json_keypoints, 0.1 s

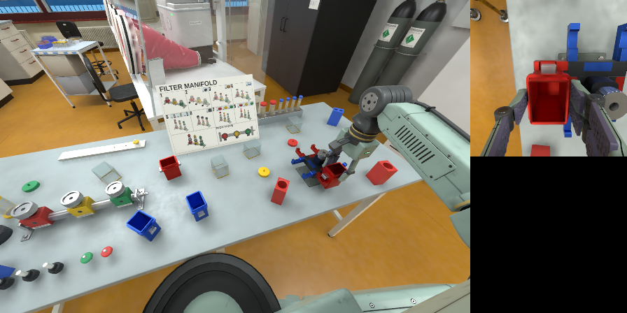R 476 -453 118, 1 0 -100, 100 0 1, 52. Base. Head -17 46. Camera 233 -24 550, 67 -20 -72, -29 -96 0
{"arm": {"points": [474.7, -453.0, 237.6, 439.6, -453.3, 117.3, 511.6, -453.6, 117.9]}, "base": [0.0, 0.0, 0.000], "head": [-0.298, 0.801]}

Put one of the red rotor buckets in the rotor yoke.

{"arm": {"points": [473.9, -452.6, 225.3, 443.7, -453.0, 105.0, 506.2, -453.3, 105.6]}, "head": [-0.297, 0.801]}
